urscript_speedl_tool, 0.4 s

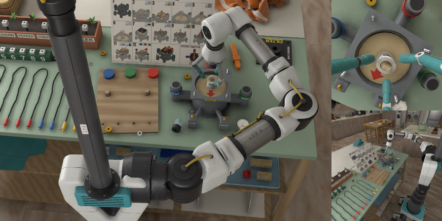R 143 1258 1029, 2 99 13, 99 -1 -10, 46, tips 0 -29 200, 25 15 200, -25 15 199. Base. Camera 1411, -2 82 57, 100 2 0

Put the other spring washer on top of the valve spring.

speedl(in_tool([-0.009, -0.002, 0.019, -0.15, 0.55, -0.01]), a=5)
rq_move(188)
set_thumb([0.000, 0.000, 0.000])
set_index([0.000, 0.000, 0.000])
set_middle([0.000, 0.000, 0.000])
set_base([0.000, 0.000, 0.000])
